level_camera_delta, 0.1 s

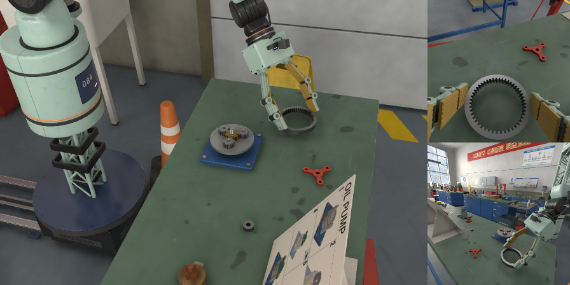R 199 906 1137, 40 75 -53, -80 0 -60, 115. Camera 952, -3 66 75, 100 5 0

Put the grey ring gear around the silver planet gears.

R473459488501502501488
